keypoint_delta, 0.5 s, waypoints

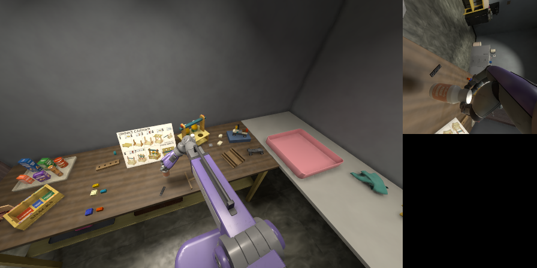R -229 716 486, -62 74 26, -39 0 -92, 27, tips 16 24 122, 24 66 123, 6 65 122, -8 28 64, -17 31 56. Base. Camera 897, 0 67 74, 100 0 0

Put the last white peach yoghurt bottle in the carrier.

R573463563514500510515500543t500521493i498489497m500490496r500500499l500500501 B500500500
